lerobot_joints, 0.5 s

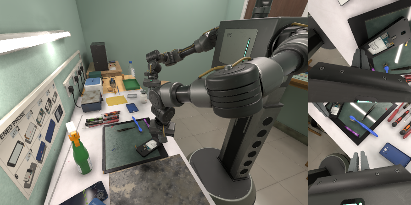R joints 52 40 -53 105 -71 -17 -109, 534 -161 115, 24 52 -82, 90 -43 0, 8. L joints 80 26 -107 89 -58 0 41, 517 145 30, -5 -24 -97, 93 -35 4, 2. Torso joints 741. Camera 636 651 521, -14 -87 -48, -99 16 0
{"right_j1.pos": 51.5, "right_j2.pos": 39.9, "right_j3.pos": -52.6, "right_j4.pos": 105.3, "right_j5.pos": -71.1, "right_j6.pos": -17.1, "right_j7.pos": -108.6, "right_grip.pos": 7, "left_j1.pos": 80.1, "left_j2.pos": 25.6, "left_j3.pos": -107.0, "left_j4.pos": 89.0, "left_j5.pos": -57.6, "left_j6.pos": 0.4, "left_j7.pos": 41.3, "left_grip.pos": 2, "t1.pos": 740.8}

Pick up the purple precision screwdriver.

{"right_j1.pos": 52.2, "right_j2.pos": 38.5, "right_j3.pos": -53.3, "right_j4.pos": 103.3, "right_j5.pos": -71.3, "right_j6.pos": -16.1, "right_j7.pos": -111.1, "right_grip.pos": 23, "left_j1.pos": 80.6, "left_j2.pos": 25.8, "left_j3.pos": -106.8, "left_j4.pos": 89.5, "left_j5.pos": -58.1, "left_j6.pos": 0.7, "left_j7.pos": 41.7, "left_grip.pos": 8, "t1.pos": 740.8}
